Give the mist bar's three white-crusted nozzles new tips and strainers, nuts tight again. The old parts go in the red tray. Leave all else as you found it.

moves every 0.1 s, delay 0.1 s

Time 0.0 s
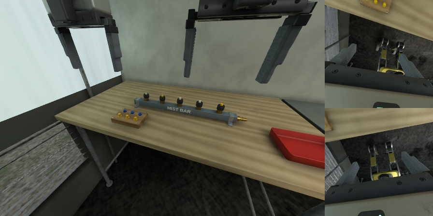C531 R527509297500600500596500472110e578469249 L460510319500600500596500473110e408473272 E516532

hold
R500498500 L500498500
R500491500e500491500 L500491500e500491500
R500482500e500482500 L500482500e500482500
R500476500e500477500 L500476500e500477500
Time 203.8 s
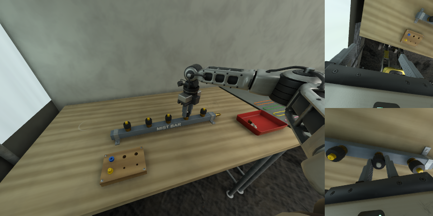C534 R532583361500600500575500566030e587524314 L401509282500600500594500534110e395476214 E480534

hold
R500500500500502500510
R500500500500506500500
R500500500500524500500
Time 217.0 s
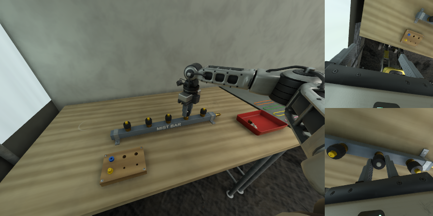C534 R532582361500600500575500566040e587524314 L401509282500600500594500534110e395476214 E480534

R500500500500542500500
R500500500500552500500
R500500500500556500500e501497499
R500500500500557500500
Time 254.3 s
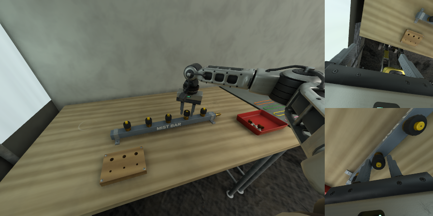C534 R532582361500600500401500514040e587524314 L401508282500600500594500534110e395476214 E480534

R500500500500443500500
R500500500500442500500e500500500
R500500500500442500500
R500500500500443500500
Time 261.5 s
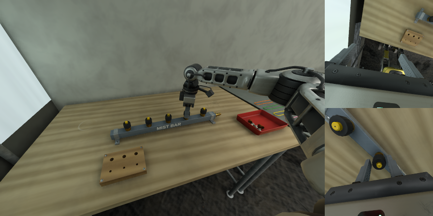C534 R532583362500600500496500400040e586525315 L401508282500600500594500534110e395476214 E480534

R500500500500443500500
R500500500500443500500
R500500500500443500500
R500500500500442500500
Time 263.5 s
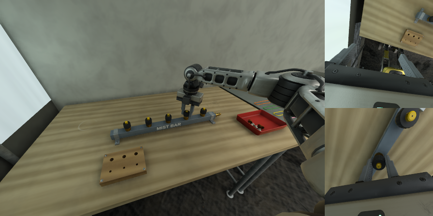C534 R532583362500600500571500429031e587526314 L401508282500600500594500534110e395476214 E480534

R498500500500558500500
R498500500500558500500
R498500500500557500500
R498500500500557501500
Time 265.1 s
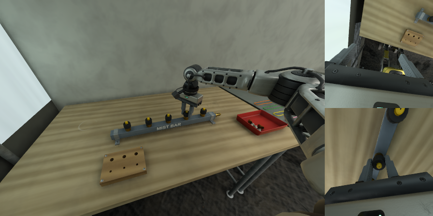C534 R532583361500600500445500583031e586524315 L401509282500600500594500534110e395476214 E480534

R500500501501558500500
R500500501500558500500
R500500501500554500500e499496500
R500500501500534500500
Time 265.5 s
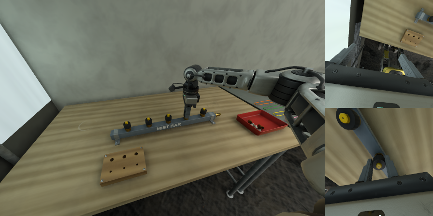C534 R532583361500600500525500597031e586524314 L401509282500600500594500534110e395476214 E480534

R500500500500513500500
hold
hold
R500500500500498500510
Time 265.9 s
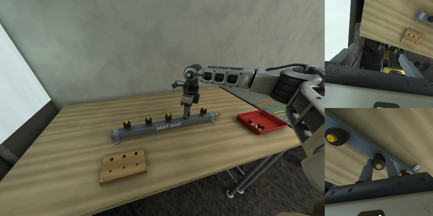C534 R532583361500600500544500590031e586523314 L401508282500600500594500534110e395476214 E480534

R500500500500493500500
R500500500500476500500
R500500500500458500500
R501500500500447500500
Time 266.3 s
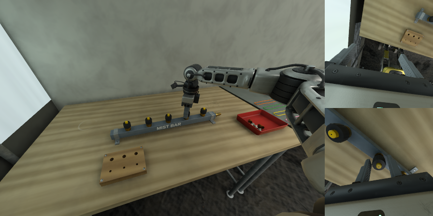C534 R532583361500600500522500598041e586523314 L401508282500600500594500534110e395476214 E480534

R501500500500444500500
R500500500500443500500
R500501500501443500500
R500500500501442500500e500497500
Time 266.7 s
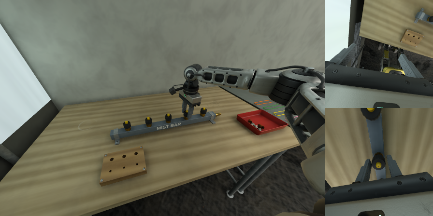C534 R532583362500600500444500583041e587525314 L401508282500600500594500534110e395476214 E480534

R500500500500442500500
R499499500500443500500
R500501500500443500500
R500500500500443500500
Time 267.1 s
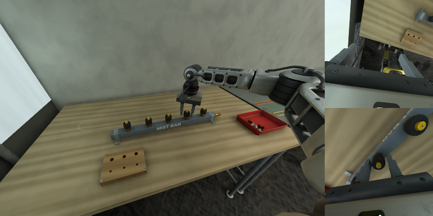C534 R532583361500600500401500514041e587525314 L401508282500600500594500534110e395476214 E480534

R500500500500443500500
R500500500500442500500
R500500500500442500500
R500500500500443500500e501498499
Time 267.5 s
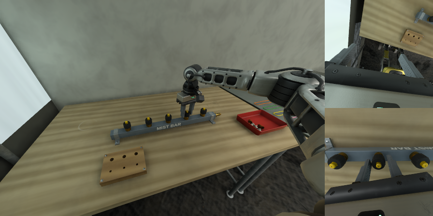C534 R532583361500600500424500435041e587526314 L401508282500600500594500534110e395476214 E480534

R500500500500443500500
R500500500500442500500
R500500500500442500500
R500500500500443500500
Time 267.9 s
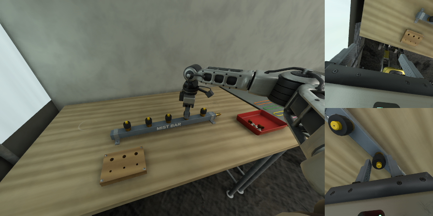C534 R532583361500600500497500400041e587526314 L401508282500600500594500534110e395476214 E480534

R500500500500443500500
R500500500500443500500e501498499
R500500500500443500500
R500500500500443500500
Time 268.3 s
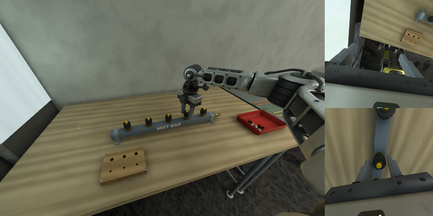C534 R532583361500600500572500430041e587525314 L401508282500600500594500534110e395476214 E480534

R500500500500442500500
R500500500500442500500
R500500500500443500500
R500500500500443500500e500499500
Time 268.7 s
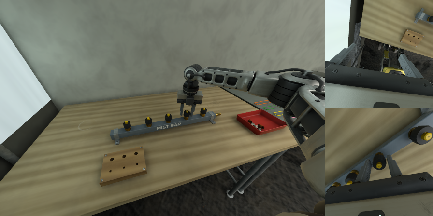C534 R532583361500600500600500507041e587527314 L401508282500600500594500534110e395476214 E480534

R500500500500446500500
R500500500500466500500
R500501500500491500480
R500500500500521500500
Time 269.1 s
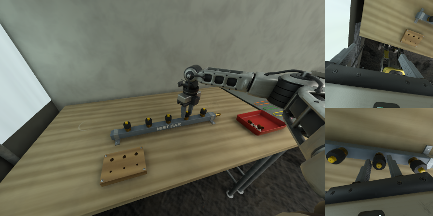C534 R532584361500600500578500563038e587527314 L401509282500600500594500534110e395476214 E480534

R500500500500544500500
R500500500500555500500
R500500500500557500500e498497501
R499500500500558500500
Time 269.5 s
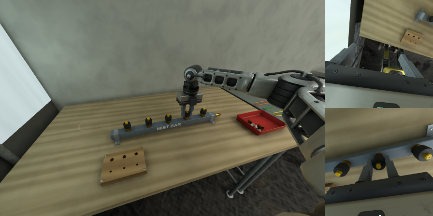C534 R532584362500600500600500506031e587527314 L401509282500600500594500534110e395477214 E480534

R499500500500558500500
R499500500500558500500
R499500500500557500500
R499500500500557500500
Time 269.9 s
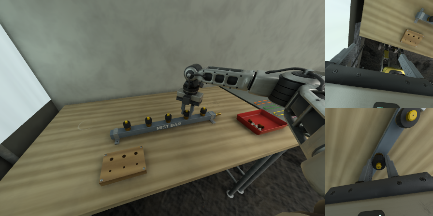C534 R532583362500600500570500429031e587526314 L401508282500600500594500534110e395476214 E480534

R499500500500557500500e498496501
R499500500500558500500
R498500500500558500500
R498500501500557500500
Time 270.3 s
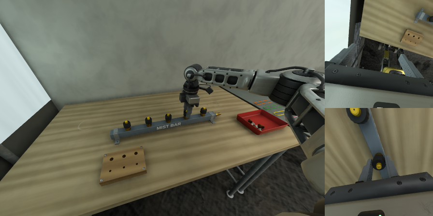C534 R532583361500600500494500400031e587525314 L401508282500600500594500534110e395476214 E480534

R498500501500557501500
R498500501500557501500
R499500501500558501500e500497500
R499500501500558501500
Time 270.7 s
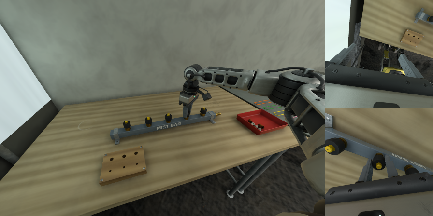C534 R532583361500600500423500437031e587525314 L401508282500600500594500534110e395476214 E480534

R499500501500557501500
R499500501500557500500
R499500502500558500500
R499500502500558500500
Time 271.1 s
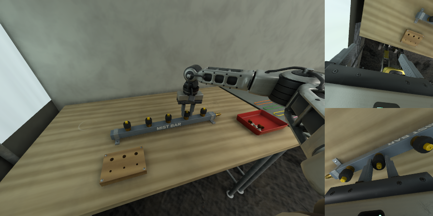C534 R532584361500600500401500515031e587525314 L401508282500600500594500534110e395476214 E480534

R499500502501557500500e501497499
R500500501501557500500
R500500501500558500500
R500500501500558500500
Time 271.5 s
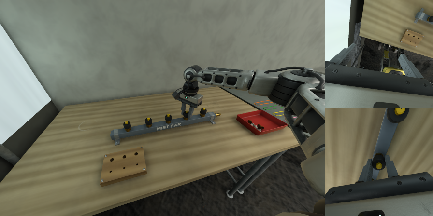C534 R532584361500600500445500583031e587525314 L401509282500600500594500534110e395476214 E480534

R500500501501558500500
R500500501500557500500e499495500
R500500501500553500500
R500500501500534500500
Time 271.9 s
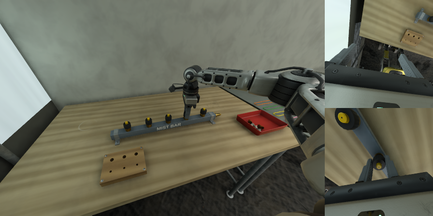C534 R532584361500600500525500597031e586523314 L401508282500600500594500534110e395476214 E480534

R500500500500514500500
hold
hold
R500500500500498500510
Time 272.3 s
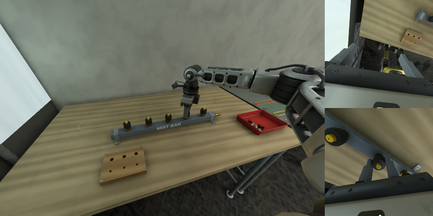C534 R532584361500600500545500589031e586523314 L401508282500600500594500534110e395476214 E480534

R500500500500493500509
R500500500500477500500
R500500500500461500500
R500500500500451500500
